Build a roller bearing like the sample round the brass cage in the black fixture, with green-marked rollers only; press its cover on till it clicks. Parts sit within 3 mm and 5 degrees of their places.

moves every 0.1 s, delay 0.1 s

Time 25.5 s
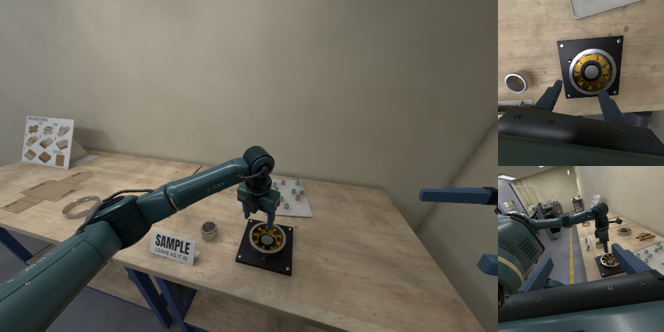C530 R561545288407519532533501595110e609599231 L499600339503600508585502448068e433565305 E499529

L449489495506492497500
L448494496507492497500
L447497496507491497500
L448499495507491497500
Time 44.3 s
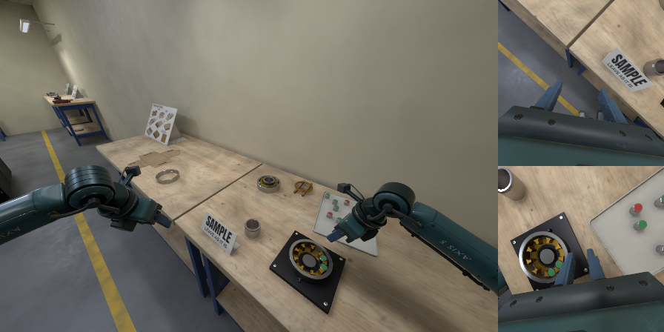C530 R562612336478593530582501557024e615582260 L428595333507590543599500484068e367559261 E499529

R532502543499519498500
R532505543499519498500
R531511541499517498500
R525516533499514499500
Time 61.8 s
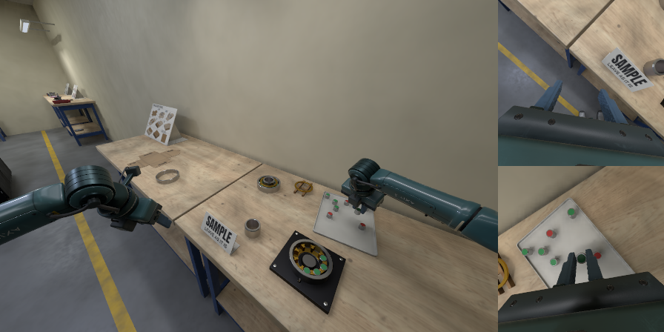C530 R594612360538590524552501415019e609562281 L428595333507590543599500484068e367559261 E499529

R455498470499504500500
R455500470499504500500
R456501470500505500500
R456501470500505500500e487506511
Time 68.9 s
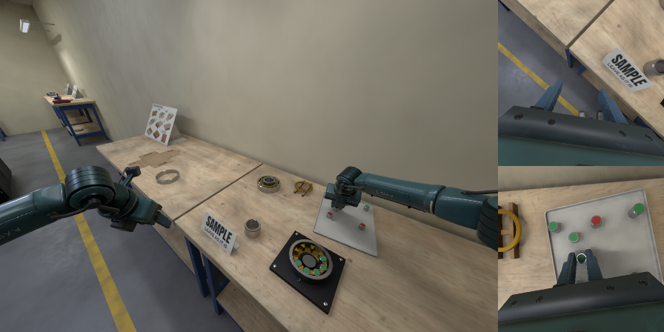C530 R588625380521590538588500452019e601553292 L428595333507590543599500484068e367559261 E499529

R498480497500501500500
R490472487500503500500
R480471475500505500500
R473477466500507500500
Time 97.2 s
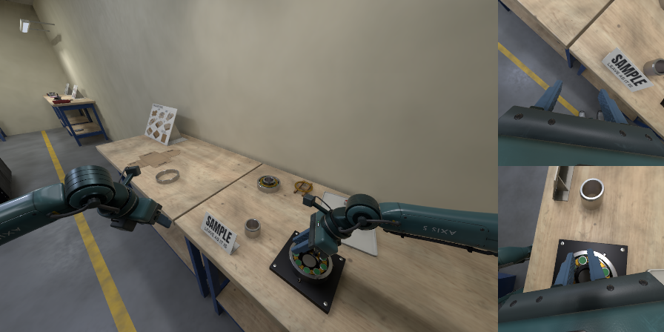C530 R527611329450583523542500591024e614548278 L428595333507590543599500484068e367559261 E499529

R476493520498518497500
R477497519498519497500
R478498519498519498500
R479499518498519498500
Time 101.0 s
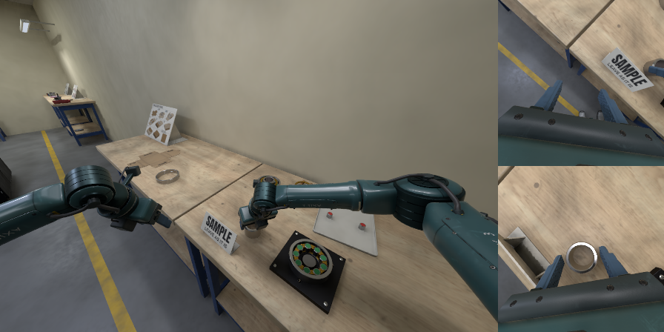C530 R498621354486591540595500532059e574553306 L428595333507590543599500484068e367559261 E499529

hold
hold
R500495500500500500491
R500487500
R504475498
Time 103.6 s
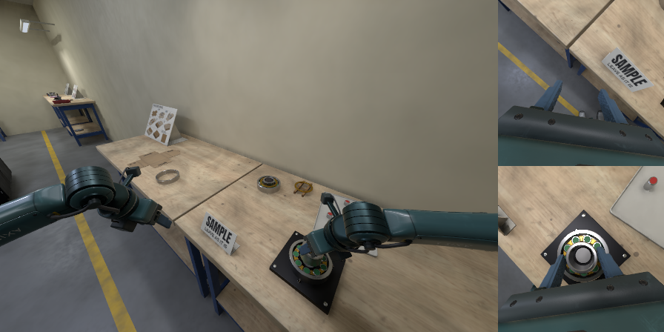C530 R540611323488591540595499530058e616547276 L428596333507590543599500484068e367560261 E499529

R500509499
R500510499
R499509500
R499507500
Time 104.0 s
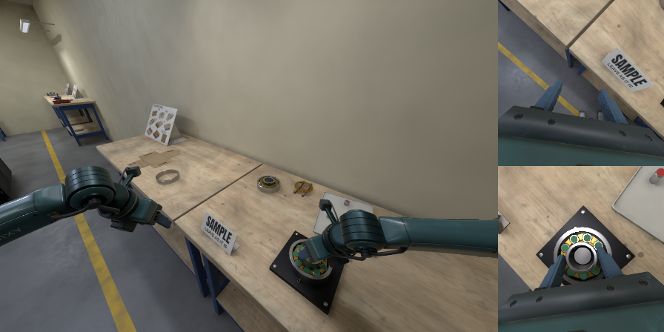C530 R540616323488591541595499530058e615549276 L428596333507590543599500484068e367560261 E499529

hold
hold
hold
R500501500500500500522
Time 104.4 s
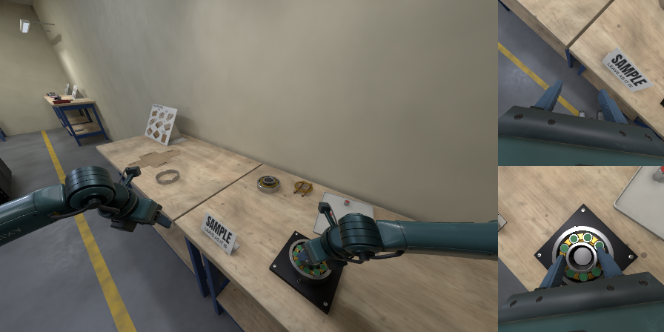C530 R540618323488591541595500530058e615550277 L428596333507590543599500484068e367560261 E499529

hold
hold
hold
hold
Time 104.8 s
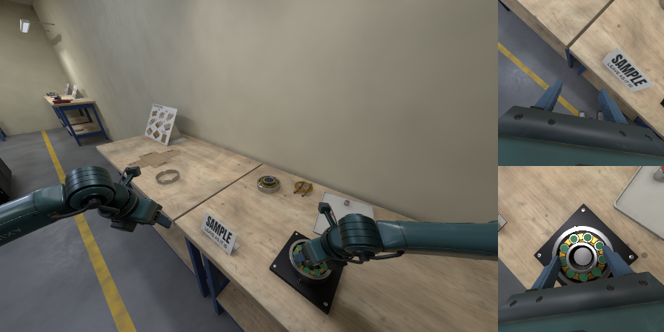C530 R540618323488590541595499530080e615550277 L428596333507590543599500484068e367560261 E499529

hold
R500496500
R500488500
R504480502500504500500
R512475504500509500500e504487494 Le500501500
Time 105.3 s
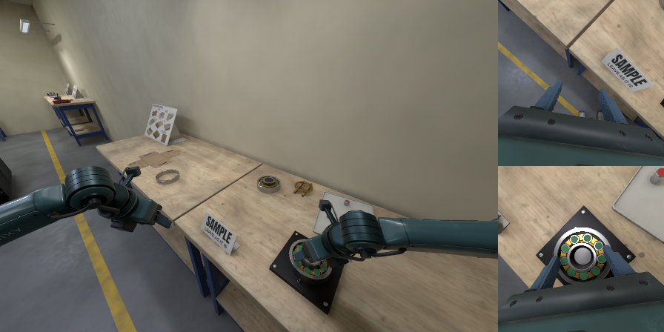C530 R540615323488590541595499530080e615549276 L428596333507590543599500484068e367560261 E499529

R520476508500514500500
R526483510499516500500
R529491511499516500500
R530495511500517500500
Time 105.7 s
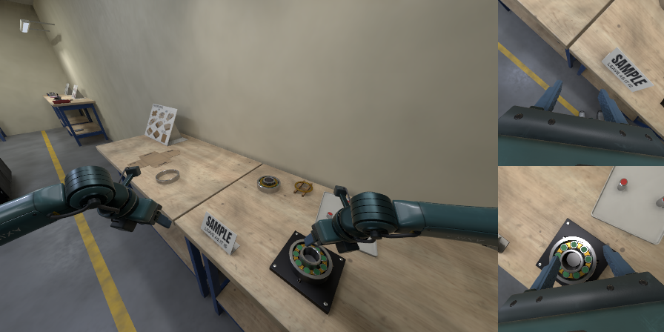C530 R550606327497591542600500507080e618545271 L428595333507590543599500484068e367560261 E499529

R531496512501517500500
R531498512500516500500
R529499511500514500500
R523500509500511500500
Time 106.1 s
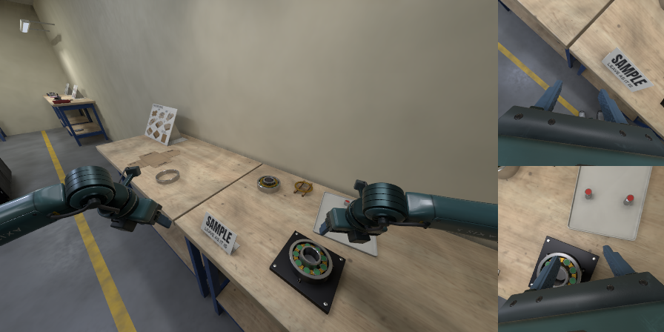C530 R562605331506591542599500486080e620545268 L428595333507590543599500484068e367560261 E499529

R515500506500507499500
R506500502
hold
hold
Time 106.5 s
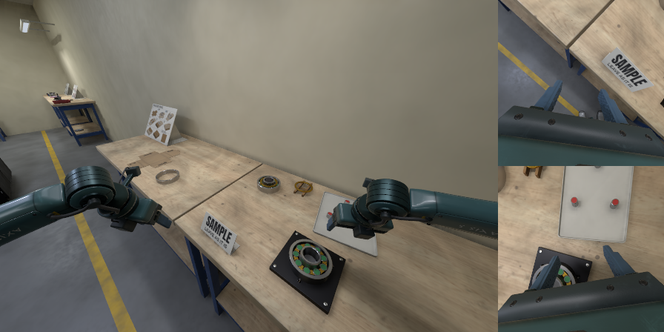C530 R567604333510591541598500478080e621545266 L428595333507590543599500484068e367560261 E499529

B501501500
B502503499
B505507499
B507511499
B510514498
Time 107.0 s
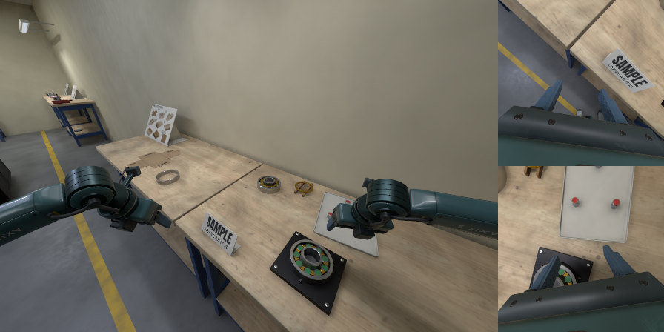C530 R567604333510591541598500478080e621545266 L428595333507590543599500484068e367560261 E499529

B513517497
B516521497
B517524497
B519526497
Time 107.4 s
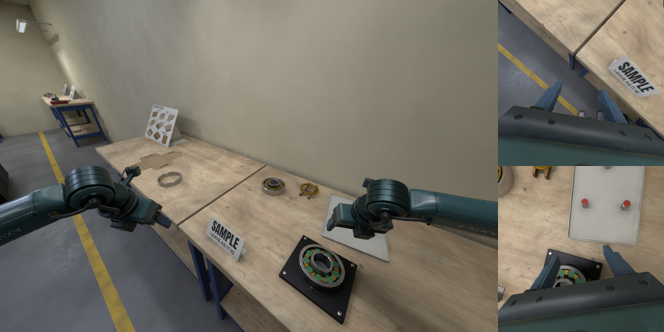C530 R567605333510591541598500478080e620545267 L428595333507590543599500484068e366560262 E499529

B521529496
B523532496
B525534496
B526535496
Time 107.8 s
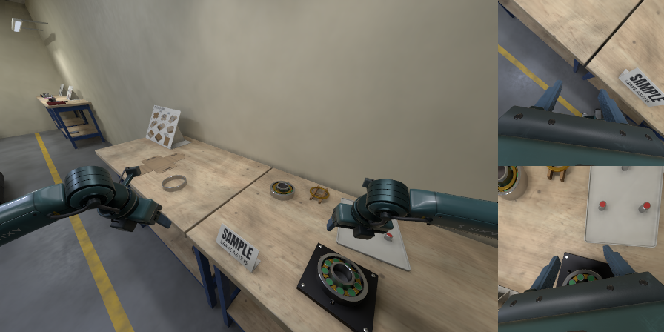C530 R567605333510591541598500478080e621545266 L428595333507590543599500484068e367560261 E499529

B527537495
B528538494
B528539494
B529539495
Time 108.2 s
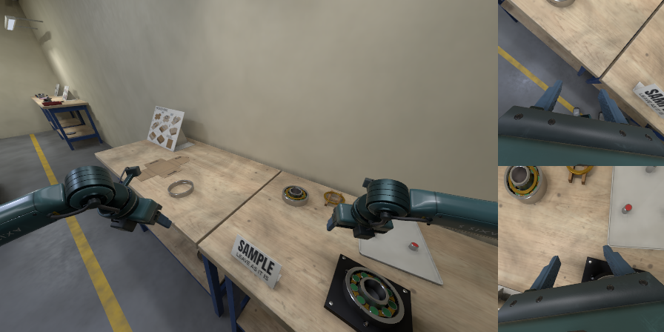C530 R567604333510591541598500478080e621545266 L428595333507590543599500484068e367560261 E499529

B529540495
B529540495
B529539495
B529539495
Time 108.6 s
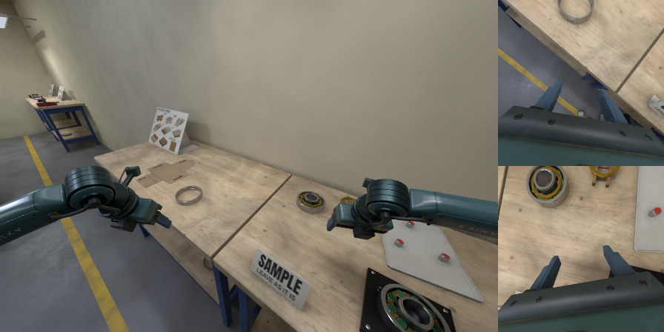C530 R567604333510591541598500478080e619545268 L428595333507590543599500484068e365560263 E499529

B528537495
B526536495
B525535495
B524533496
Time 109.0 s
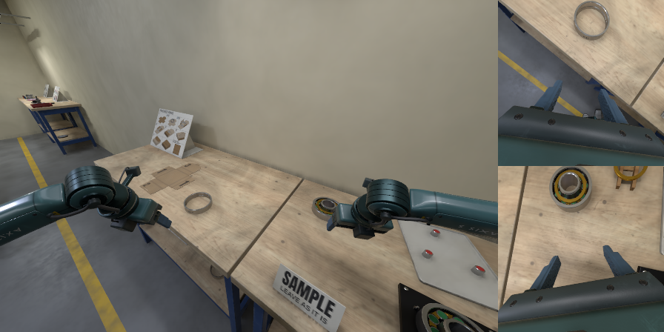C530 R567604333510591541598500478080e620545267 L428595333507590543599500484068e366560262 E499529

B522530496
B520527496
B518525496
B516523497
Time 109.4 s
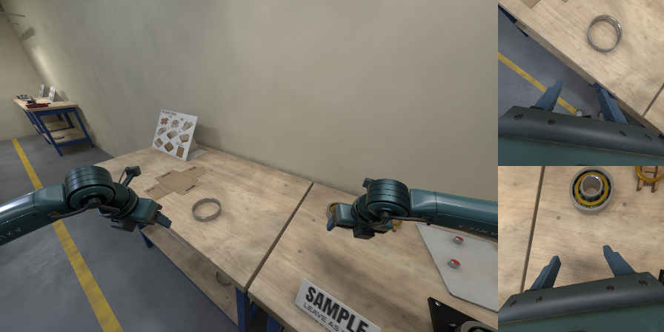C530 R567604333510591541598499478080e621545266 L428595333507590543599500484068e368560261 E499529

B514519498
B512516498
B509512498
B506509499
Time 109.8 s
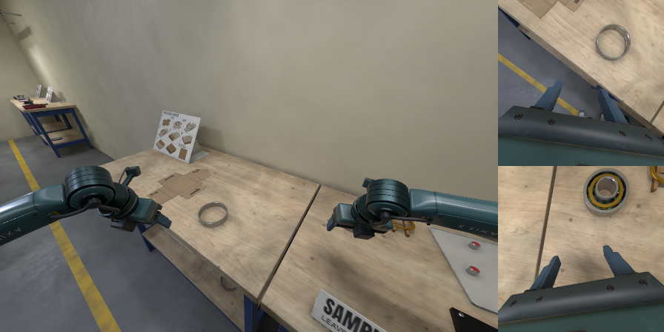C530 R567604333510591541598499478080e621545266 L428595333507590543599500484068e368560261 E499529

B504505500
hold
hold
hold
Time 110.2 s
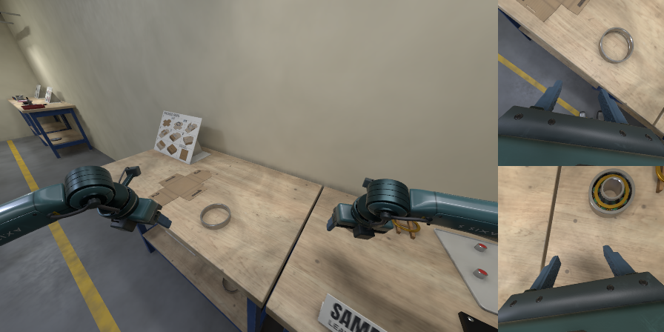C530 R567604333510591541598499478080e622545266 L428595333507590543599500484068e368560261 E499529

hold
hold
hold
hold
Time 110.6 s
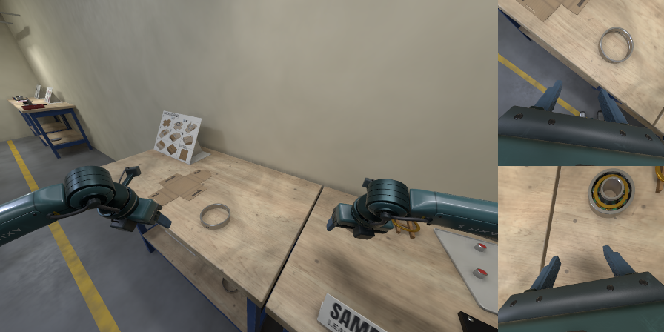C530 R567604333510591541598500478080e621545266 L428595333507590543599500484068e367560261 E499529

E490501
E468505
E436509
E404514
E376517
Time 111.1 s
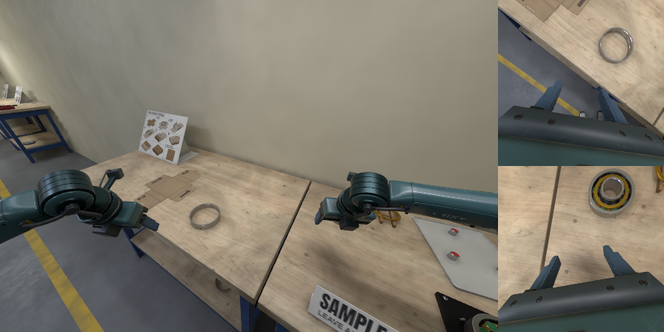C531 R555604340505591542599500489080e616545280 L417595325502590544600500495068e364559247 E493530

E357520
E348521
E351521
E365519
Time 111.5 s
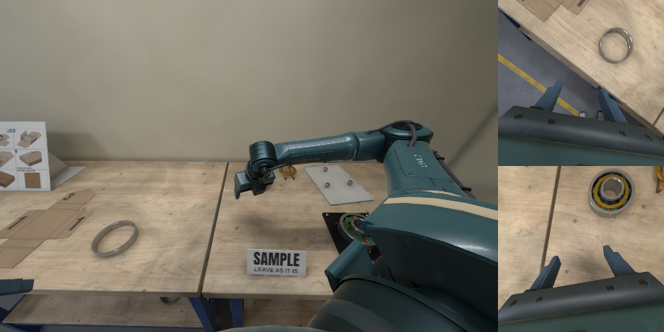C535 R484602355482591538590500543080e569543337 L376593268478590538587500549068e373557175 E460535

E389516
E422511
hold
hold
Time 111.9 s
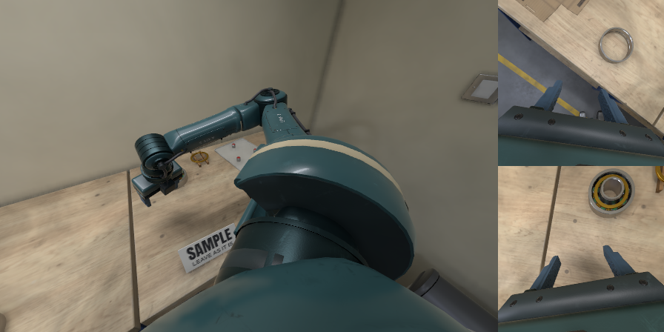C539 R422600334465591524557500582080e504541359 L370591205462590523552500586068e414556122 E431539

hold
hold
hold
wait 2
R500500509500501500522
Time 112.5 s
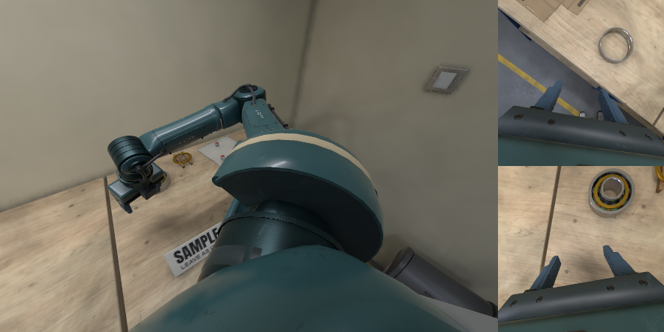C540 R415600329464591522552500586080e496541360 L372591197461590520546500589068e421556117 E427540

R499501521500503500500
R499501534500506500500
R498501544500508500500
R498502550500509500500
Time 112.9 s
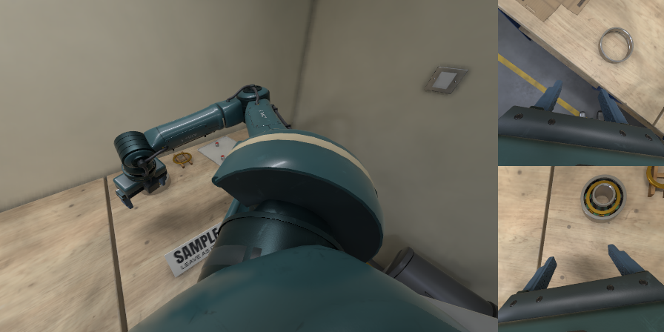C540 R415601340465591524557500582102e501541360 L372591197461590520546500589068e421556117 E427540

R498502553500510500500
R498501553500511500500
R498501552500511500500
R499503553500511501500e500499501
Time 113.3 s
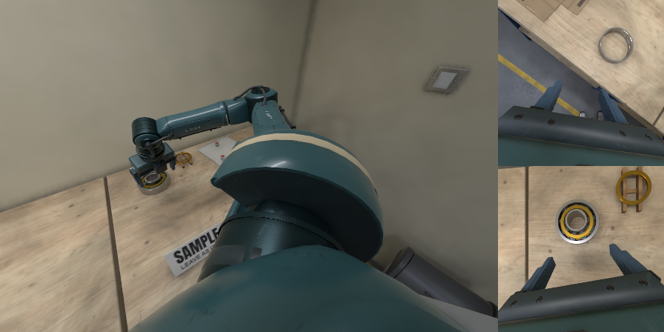C540 R414601359469591528567500575102e504542361 L372591197461590520546500589068e421556117 E427540

R499504553500511501500e497499501
R498504553501512500500e492500501
R498506552501512500500e488502499
R498508551501511500500e485501500
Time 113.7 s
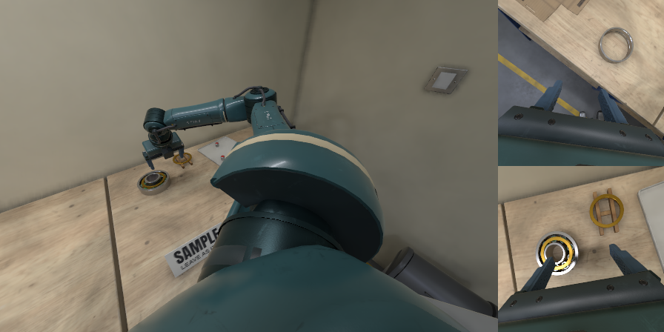C540 R414603384475591533580500561102e501542360 L372591197461590520546500589068e421556117 E427540

R499511550500510500500
R498515547500509500500
R498521540501508500500
R498522525501505500500
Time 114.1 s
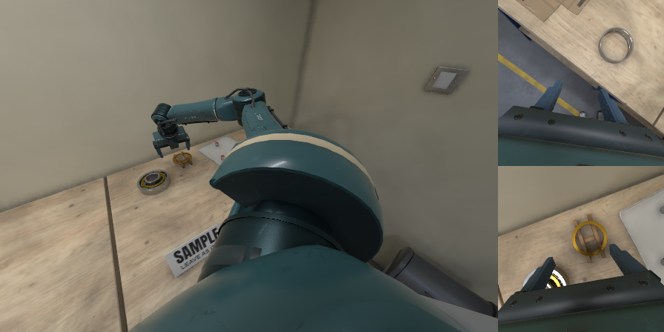C540 R413607403479591536587500550102e495543360 L372591197461590520546500589068e421555117 E427540

R499520511501503501500
R499511502
R500504500500501500500
hold
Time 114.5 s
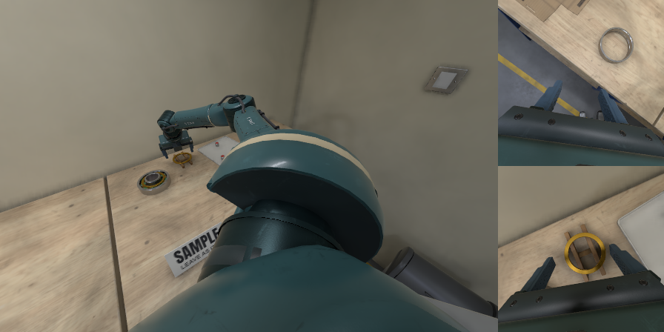C540 R413615410481590538589500545102e490547359 L372591197461590520546500589068e421555117 E427540

hold
R501506504
R502512507
R501515506
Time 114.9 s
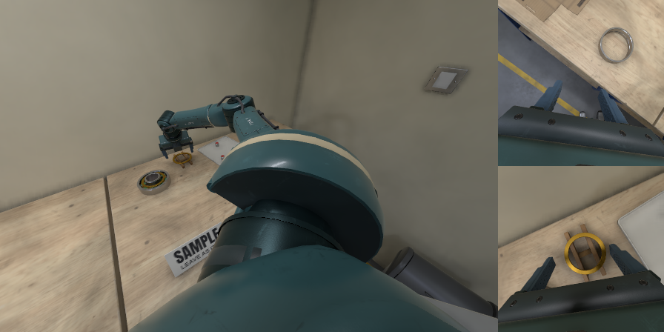C540 R413617411481591538590500544102e488548358 L372591197461590520546500589068e421556117 E427540

R500514502
R500509500
hold
hold
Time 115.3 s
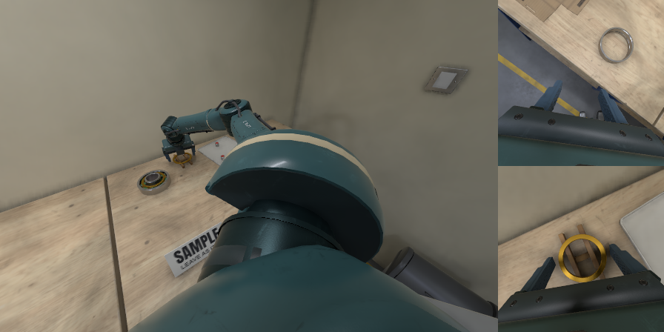C540 R414621412481591538590500544102e487549358 L372591197461590520546500589068e421556117 E427540

hold
R500500500500500500481
hold
hold
hold
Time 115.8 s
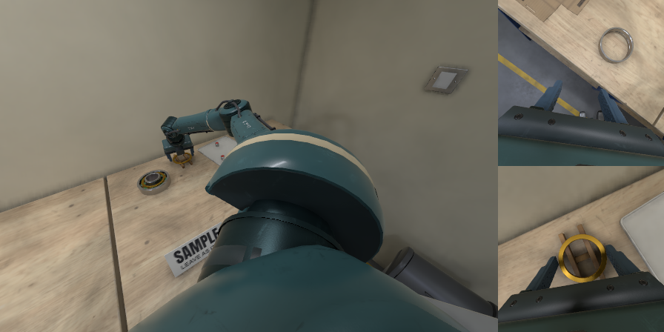C540 R414621412481591538590500544087e487549358 L372591197461590520546500589068e421556117 E427540

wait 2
R500495500
R500487500
R505475498500502500500
R513465494500507500500
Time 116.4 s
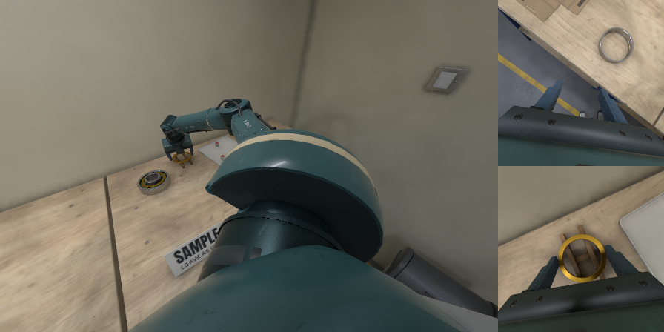C540 R414618412481591538590500544086e489547358 L372591197461590520546500589068e421555117 E427540

R525465488500512500500
R536473482500516500500
R545484478500517500500
R549492476500518500500
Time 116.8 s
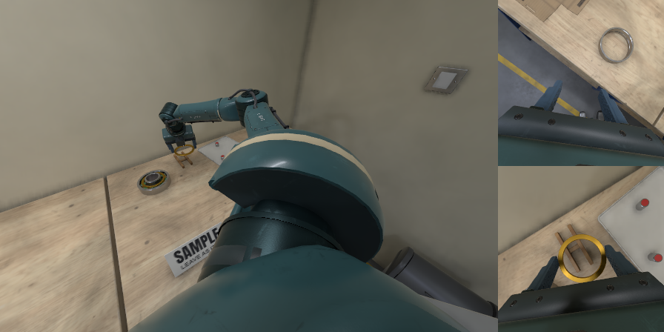C540 R423606407487591540595500530086e500543360 L372591197461590520546500589068e421556117 E427540

R549498475500519499500
R549500475499519499500
R548501476499519499500
R548500476500519500500
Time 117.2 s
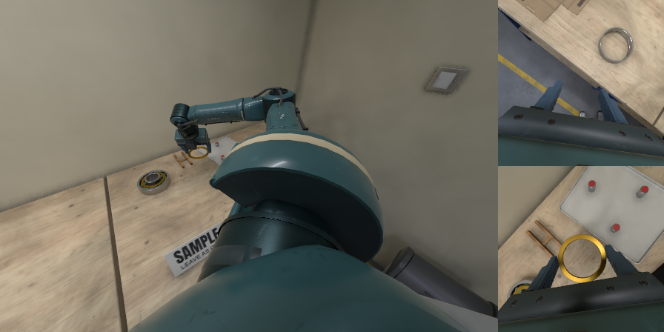C540 R446604396499591542600500501086e521543359 L372591197461590520546500589068e421555117 E427540

R547500476500519500500
R547500475499519499500
R548501475499519499500e532504489 Le500499500
R548501475500519499500
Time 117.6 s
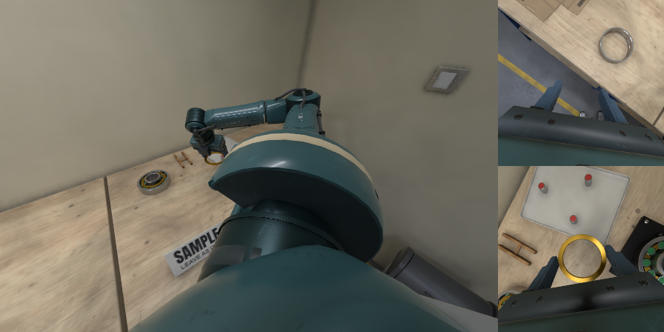C540 R463604387509591541597501477086e532543356 L372591197461590520546500589068e421556117 E427540

R549501474500519500500
R550501473499519499500
R549501473499518500500e535501478
R547502475500516500500e536503475
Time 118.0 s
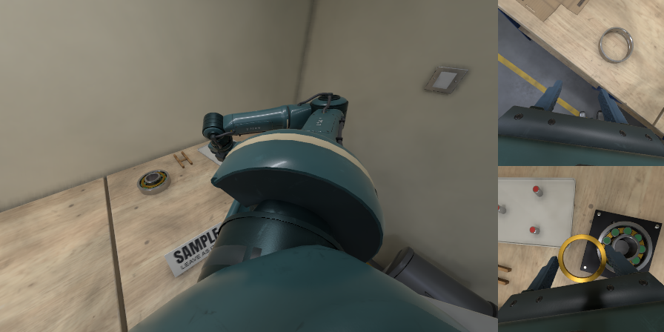C540 R483604376520591537588500452086e547544350 L372591197461590520546500589068e421555117 E427540

R539505479500512499500e529503478
R527508485499509499500
R515507492
R506504497500502500500
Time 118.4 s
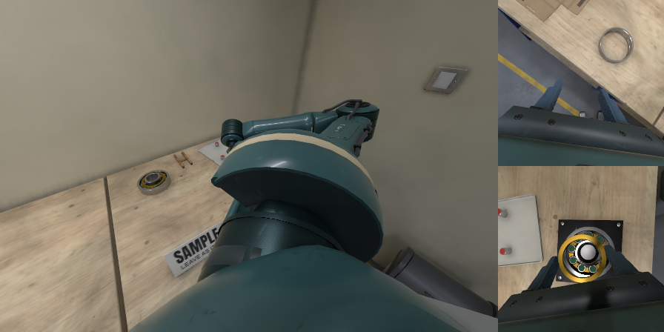C540 R500607366527591532577500436086e559545340 L372591197461590520546500589068e421555117 E427540

hold
hold
hold
R502507501
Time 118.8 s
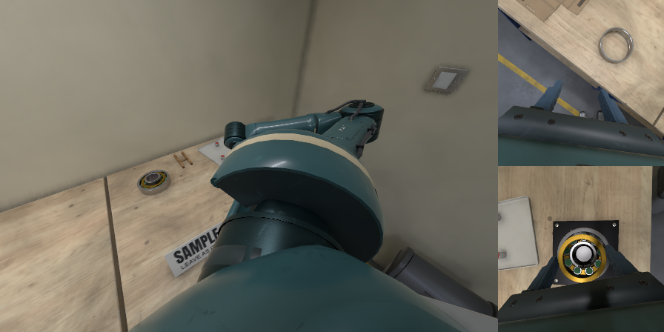C540 R501607366527591532576500435086e559545340 L372591197461590520546500589068e421555117 E427540

R504513502
R503516502
R501514501
R500509500
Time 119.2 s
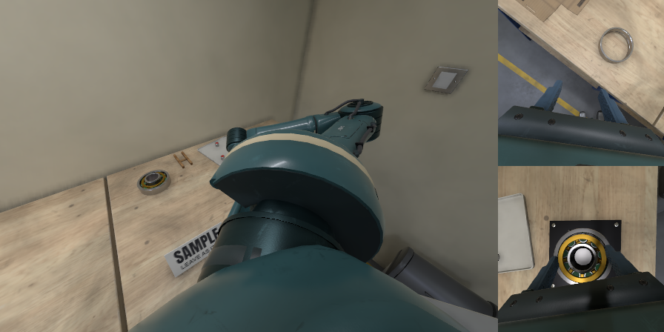C540 R502613367527591532576500435086e559544340 L372591197461590520546500589068e421555117 E427540

R500503499
hold
hold
R500500500500500500510
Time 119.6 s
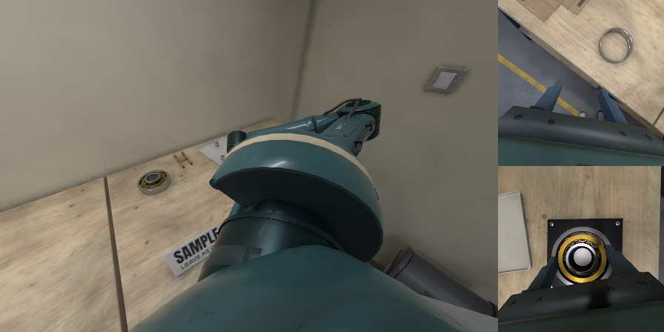C540 R502614367527591532576500435086e559544340 L372591197461590520546500589068e421555117 E427540

R500500500500500500508
hold
hold
R500499500
R500496500
